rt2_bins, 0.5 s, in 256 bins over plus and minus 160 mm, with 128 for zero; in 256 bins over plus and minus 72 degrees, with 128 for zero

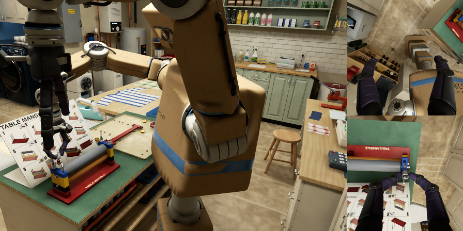R 463 -187 211, 1 0 -100, 64 77 0, 12, tips 0 -14 146, 0 14 147. L 340 232 521, 0 0 -100, 0 -100 0, 126, tips 0 75 146, 0 -74 147. Base. Camera 219 705 725, -20 -90 -38, -98 20 4

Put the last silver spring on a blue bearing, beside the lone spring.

0 123 131 108 128 128 128 255 128 128 128 128 128 128 128 128 128 128 128 128 0 128 128 128 128 128 128 128 128 128
